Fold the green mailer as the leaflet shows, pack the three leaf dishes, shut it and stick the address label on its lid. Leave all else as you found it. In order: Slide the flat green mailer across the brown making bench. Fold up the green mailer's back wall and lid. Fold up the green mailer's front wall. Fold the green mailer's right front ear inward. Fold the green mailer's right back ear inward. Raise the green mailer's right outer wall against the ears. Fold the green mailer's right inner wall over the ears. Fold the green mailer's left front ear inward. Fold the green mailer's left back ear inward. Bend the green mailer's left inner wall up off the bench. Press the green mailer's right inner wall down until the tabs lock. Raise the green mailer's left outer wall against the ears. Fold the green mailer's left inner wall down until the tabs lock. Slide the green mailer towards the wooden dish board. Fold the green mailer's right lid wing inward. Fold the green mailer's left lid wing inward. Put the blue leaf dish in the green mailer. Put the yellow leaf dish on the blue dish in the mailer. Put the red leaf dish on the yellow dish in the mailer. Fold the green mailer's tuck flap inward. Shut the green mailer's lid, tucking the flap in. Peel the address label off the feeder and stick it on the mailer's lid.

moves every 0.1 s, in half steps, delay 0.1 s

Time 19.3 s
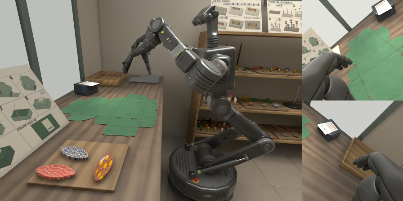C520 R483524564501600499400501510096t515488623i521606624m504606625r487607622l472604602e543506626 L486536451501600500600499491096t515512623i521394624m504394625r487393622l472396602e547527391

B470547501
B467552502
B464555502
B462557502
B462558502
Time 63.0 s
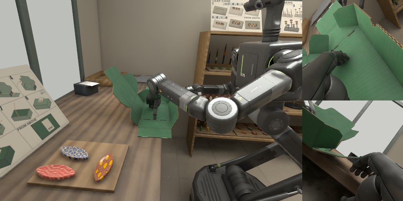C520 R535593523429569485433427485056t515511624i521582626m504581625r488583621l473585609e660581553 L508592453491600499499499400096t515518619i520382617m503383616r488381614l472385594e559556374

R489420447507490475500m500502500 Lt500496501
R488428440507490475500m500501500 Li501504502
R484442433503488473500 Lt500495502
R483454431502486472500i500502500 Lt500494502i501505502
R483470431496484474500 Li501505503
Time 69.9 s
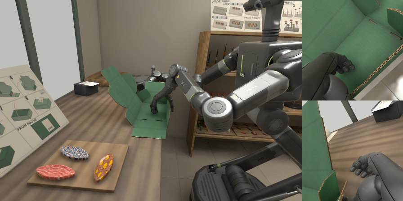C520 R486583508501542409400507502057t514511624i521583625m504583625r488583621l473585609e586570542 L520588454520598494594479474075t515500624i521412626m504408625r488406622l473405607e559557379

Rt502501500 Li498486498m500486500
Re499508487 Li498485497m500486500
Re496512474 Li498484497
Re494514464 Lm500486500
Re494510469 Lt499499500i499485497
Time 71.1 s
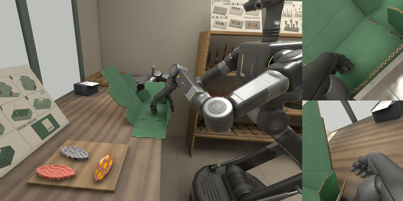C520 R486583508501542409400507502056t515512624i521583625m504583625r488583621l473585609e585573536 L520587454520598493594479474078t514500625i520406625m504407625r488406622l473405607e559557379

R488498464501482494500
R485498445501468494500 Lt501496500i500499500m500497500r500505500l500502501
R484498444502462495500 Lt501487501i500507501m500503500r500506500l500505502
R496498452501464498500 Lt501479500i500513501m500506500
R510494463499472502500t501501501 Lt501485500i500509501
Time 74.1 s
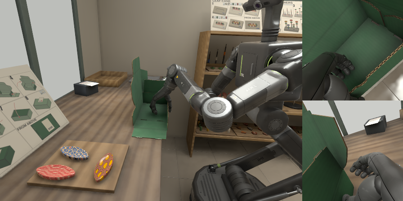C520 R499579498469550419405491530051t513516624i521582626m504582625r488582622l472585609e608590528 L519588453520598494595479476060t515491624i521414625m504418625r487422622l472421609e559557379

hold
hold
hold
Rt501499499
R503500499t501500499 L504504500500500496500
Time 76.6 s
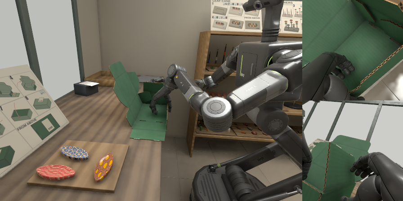C520 R509573491438554443443419485056t515511624i520583625m504582625r488582622l473585609e618575562 L519588453521597494595478476059t515491624i520416625m504418625r487422622l472421609e559557379

R499500493513460501500e420356565
R501502492513458499500
R502504490515456500500i502500500 L512526497
R502502490518456499500i502499500
R503504488520458500500i502498500
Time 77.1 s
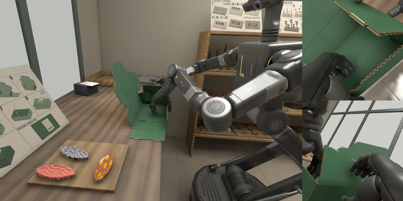C520 R509573490457559432454420460056t515512624i521584625m504582625r488582622l473585609e601545576 L519588453521597494595478476059t515491624i520417625m504418625r487422622l472421609e559557379

R504504486522460499500
R505504485524462500500
R504502486527464499500i500497500
R504504486529464500500
R504504486530464501500i500497500
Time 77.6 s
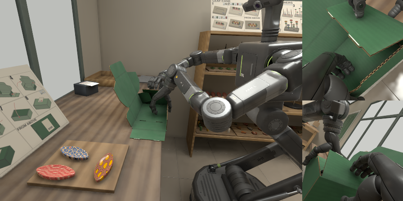C520 R511573488478571433471430435056t515512624i522583625m504582625r488582622l473585609e588530572 L519588453521598494595478476058t515491624i520417625m504418625r487422622l472421609e559557379

R505504485529464500500i500497500m501500500
R505504485526466501500
R504506486518478499500
Rm501500501
hold
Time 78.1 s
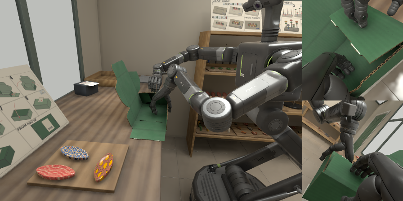C520 R511573487492582444488443418055t515512624i521582625m504582624r488582622l473585609e579520565 L519588453521598494595478476058t515491624i520417625m504418625r487422622l472421609e559557379

hold
R501514483518500499500
R498518475533500495500m501500502
R496522470545500494500
R494526469545502492500t500502500i500499500m500500501r500498500l500498500
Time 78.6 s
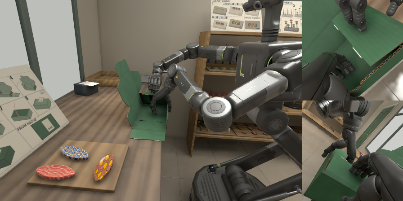C520 R511574486493589454487454412053t515512624i521580625m505579624r488582622l473585609e577516563 L519588453521598494595478476059t515491624i519416625m504418625r487422622l472421609e559557379

R496534474547502493500t501505500i499497500
R498542481545500492500t501512499i499494499m499502502r500495500l500495500 Lt500508500i501491501m500489500r500488500l500494500
R499548488543500493500t502525495i499487498m499498502l500496500e471464447 Lr500484500l500484498
R499556493538500493500t503538488i499479496m500495501r500494500l500494500e473484453 Lt500501500i502499501m500498500r500494500l500492500
R501568498532500493500t504543485i499476496m500493501e476498461 Lt500502500i502495500m500497500r500496500l501496500
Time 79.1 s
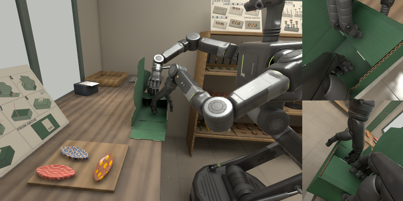C520 R511575483496598483485483403045t515516624i521579624m505574622r488577622l473579609e571501553 L520588453521598494594478476071t515497625i519412626m504410625r487410622l472409608e559557379

R501580503527500493500t504544484i499475496m500492501r500496500l500496500e476508465 Lt500503500i503493500m499496500r500497500l500497499
R491506500500500500500t505545484i499474496m500491501r500497500l500497500e503498503 L491504500501500498500i503492500m499494500
R491506500t505545483 Li504492500
Li504491499m500496500
Rt505538482i499476493m500489498r500494500l500494500 Li503492499m500497500
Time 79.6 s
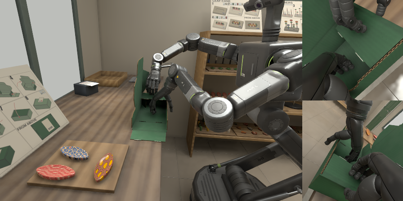C520 R509574484497599483485483403027t516528623i521570624m505569623r488572622l472574609e571501553 L518588454520598494595479476076t515499625i521409626m503407625r487407622l472405607e559557379

Rr500493500l500493500
Rt504537484i499478494 L503506497
Rt503531488i500483496m500497500 Lm501500501
Rt503525491i500487497m500501501 Li500497499
R509516491t502521493i500489498m499504502 L507508499m501501501
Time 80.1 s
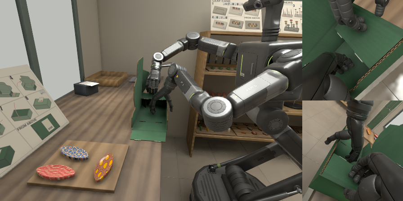C520 R509573484496599485484485402021t515528624i521567624m505561622r488565622l472567609e571499553 L519587454521598494595479476081t514500625i523404625m503404625r487407622l472405607e559557379

R519516493t501509498i500496500m499507503r500503500l500503500 L516508503i499499500
R526516496t500498500i500502501m500509503r500506500l500506500 L526508505i498503501m501501501
R533518500t500495501i501504501 L532508508i498505501m501503501
R531522499t501494501m500507502 L528494506499500497500
R522528499i502503501m500505502 L519472502500500500500i500502500m501505501
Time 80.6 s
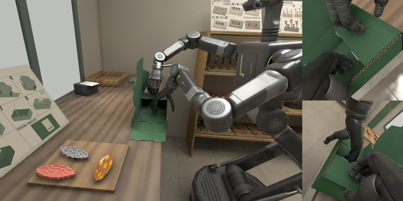C520 R512573484496599486484486402030t515525624i520570625m504569624r488570622l472572609e572498554 L522587454520598494595479476080t514500625i521406626m504403625r487407622l472405607e559558379

R513530499502498496500t500499500i502502501 L507438499501498507500
L501410494503496517500m500501500r501501500
Ri502500501m500502502 L502404486505494522500t501497500i500501500l500501500
L504412471506494525500t501501500i500500499m500500499r501500500
Ri502499501 L508438449506494525500t500496500i500504500m500504500r500503500l500503501
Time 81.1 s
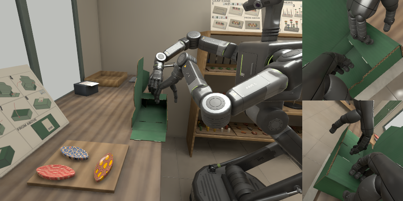C520 R512574485495599485484484403035t515522624i521573625m504572625r488571622l472573609e573498555 L523571453509600497597490479076t515498625i521407625m504408626r488407622l472406607e557553379

Ri502498501m500501502 L509466427504494524500t500489501i500506501m500503500r500506500l500504502e523492425
L511488413505492522500t500501500i500502501m500501500r499500500l500505502e538500407
L512494406505492522500t500499500i500504500m500504500r500503500
Ri502498500m500501502 L511498428503496517500t500500499i500502499r500503500
Ri502498500 L505498465t500499500
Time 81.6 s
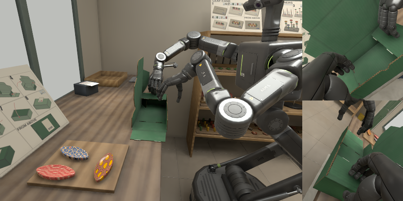C520 R512573485495599485484484403034t515522624i521572626m504571625r488571622l472573609e573498556 L525565435490599502598511485067t515495625i521413626m504412626r488411622l472412609e563552362

Lt500498500i500501500
L499498502t500488499i500508500m500504499
Ri501498499 Lt500502499i500501500m500500499l500499500
L496504489500498500500t500501500l501500500
L482518457499496497500m500498500
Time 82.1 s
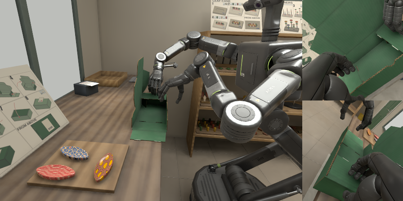C520 R512574485495599485484484403034t515523624i522572625m504571625r488571622l472573609e573498556 L525565433488599502598512484058t515490624i521417625m504416625r488414622l472411609e566552357

Ri500497500m500502503 L471534423499494497500l500499500
L463546407500494500500
Ri499496500 L467554417502494505500
L475568449501496516500
L480574480502500525500
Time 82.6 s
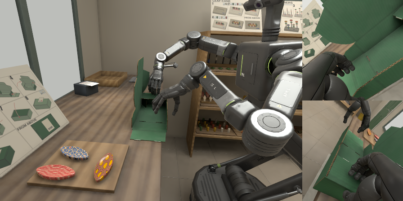C520 R512573484495599485484485403033t515523624i522571625m503570625r488571622l472573609e573498556 L518574416487599502598513489062t515491625i521415625m504414625r488414622l472411609e576552344

Rm501504504 L476556500502500521500
Rm502504504 L464530506e501510507
Ri499497500 L456510511499500502500
L455506517499500497500
L454504523500500496500
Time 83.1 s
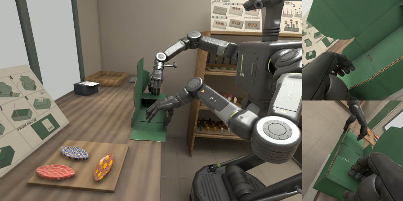C520 R512573484495599485484485403033t515522624i521571626m504570625r488571622l472573609e573498555 L510584416477597502597523489063t515492625i521415625m504414625r488414622l472411609e582556342

Rm502504503 L455504532500500491500t500500499i500501500r500503500l500502500
L460504545499500487500t501491500i500505500m500502500r500506500l500507500
Rm502505503 L468508560498500479500t501482499i500510500m500505500
L481512575497500472500t502473497i500513499m500507499
Ri500498499 L499512581495500472500t501504500i500497500m499500500r500497500l500496499
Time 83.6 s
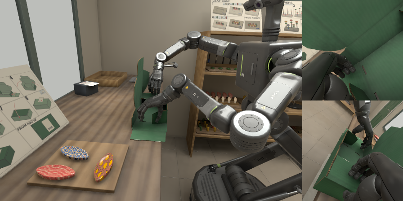C520 R512573484495599485484485403033t515522624i521570626m505571625r488571622l472573609e573498555 L501586426488599501599512489047t514482624i521422625m504418625r488419622l473419610e572558353

Rm500504503 L522508578497500479500t501514501
L527504552t501520501m500497501
L501498492t501512500i500497500e499492493
L477494435e513482453
L475488396e527476426
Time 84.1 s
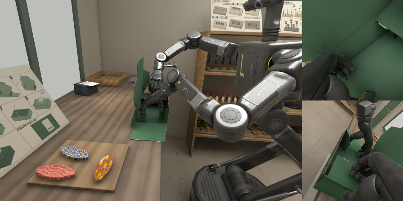C520 R513573485495599485484484403034t515522624i521571625m504572625r488571622l472573609e573498556 L503587435500600499599500488062t515494624i521417625m504417625r488416622l473415609e565558366

L493488400t500499500e533482427
Ri500497500 L503490435t500495500
Rm500504504 L503494475t500494500
hold
hold
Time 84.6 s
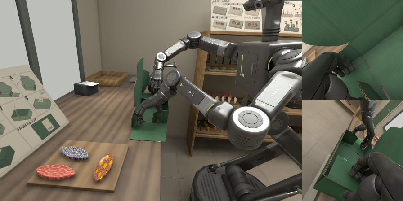C520 R513573484495599485484485402033t515522624i521570625m504571625r488571622l472573609e573498556 L501585419500600500599500488059t516491624i521417625m504417625r488416622l473415609e570554353

hold
L500500500
Ri501498500m499504503
L500502500
hold
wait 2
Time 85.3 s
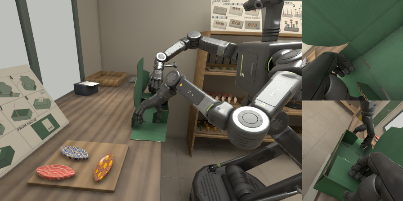C520 R513573484495599485484484402033t515522624i521570625m504571625r488571622l472573609e573498556 L501585419500600500599500489058t516490624i521417625m504417625r488416622l473415609e570554353

Le502508505
L499498502e509532519
Rm500504503 Le516556538
Ri500499499 Le521570551
Le522572558
Ri500499500 Le523568565
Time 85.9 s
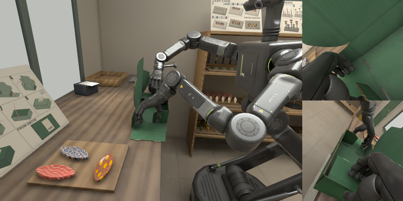C520 R513573484495599485484484402033t515522624i521571625m504571625r488571622l472573609e573498556 L501585420500600500599500489058t516490624i521417625m504417625r488416622l473415609e572563359

Le524564572
Le524558579
Le523552585
Rm501504504 Le521546589
Le521538593
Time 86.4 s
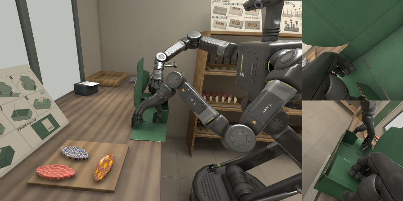C520 R513573484495599485484484402033t515522624i521571625m504571625r488571622l472573609e573498556 L501585420500600500599500489058t516490624i521417625m504417625r488416622l473415609e578578376

Rm501503504 Le520532597
Le516520582
hold
hold
R510530498
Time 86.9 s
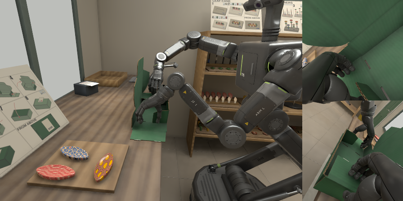C520 R513573485495599485484484402033t515522624i521571625m504571625r488571622l472573609e573498556 L501585420500600500599500489058t516490624i521417625m504417625r488416622l473415609e583584395

Rm500503503
hold
L497498492502504501500t500499500i500501500r500501500l500501500
L486496472503516508500t500494500i500503500m500502500e499496449
L477494450503530512500t499499500i500501500m500501500r500502500l500501500e500490412
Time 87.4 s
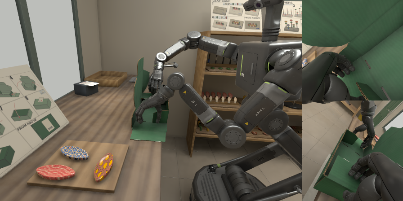C520 R513573484495599485484484402033t515522624i521571625m504571625r488571622l472573609e573498556 L501585419499600500599501487058t516490624i521417625m504417625r488416622l473415609e583584394

L472492437504538515500t500492500i500505500m500503500e504486405
L470490436506540516500t499500500i500501500m499500500r500502500l500501500
L471490438508538517500m500501500
L468494446508538517500t500498500i500503500m500504500r500504500l500504500
L458498468507536514500t500493500m500502500r500505500l500505500
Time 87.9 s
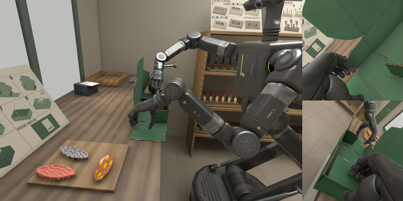C520 R513573484495599485484484402033t515522624i521570625m504571625r488571622l472573609e573498556 L494583405488599506590514459051t515486624i521420625m504419625r488419622l473417609e583581376

L447502491508536512500t501500500i500501500r500502500l500502500
L441504508508534512500t500497500i500504500m500505500r500504500l500504500
L450504519507532510500t500496500i500505500r500505500l500505500
Ri499500500 L471504544505524509500t500496500m500505500r500505500
L500502559504518506500t500494499i500503500l500503500
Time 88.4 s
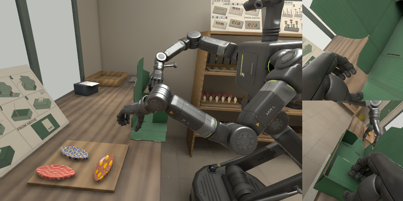C520 R513573484495599485484485402033t515522624i521570625m504571625r488571622l472573609e573498556 L482584405482597516573524436038t515480625i521427625m504426625r488426622l473424609e577575373

L529504546502508501500t501485497i500508499m500505499l500501500
L547504521497500497500t500501500i500501500m500501500
L557506510494494493500t499504501m500501500
Ri501500500m501503503 L558506518491494491500i500496500
L555508529490492489500i500498500
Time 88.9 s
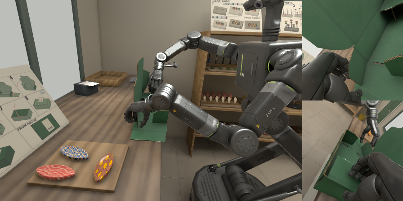C520 R513573484495599485484485402033t515522624i520570625m504571625r488571622l472573609e573498556 L490585413483597516571523434032t515476624i521429625m504429625r488428622l473426609e579578374

L552508545491490487500t500501500
L543510566491486487500
L532510578491480487500e499516555
L512506580492472490500i501500501e488506556
Ri500501500 L496502573494464493500e478494538
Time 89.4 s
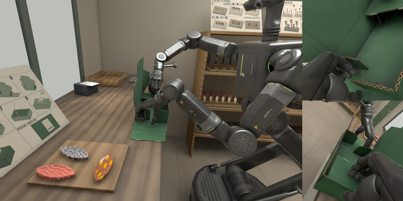C520 R513573484495599485484485402033t515522624i521570625m504571625r488571622l472573609e573498556 L500588425492599507580511441034t515478624i521428625m504429625r488428622l473426609e583583380

L484500565495458496500e469482519
Rm500503503 L483498543498466499500i500501499e471480502
L497498497501494503500e493488468
L511496452502522505500m500497501
L517496424504534506500
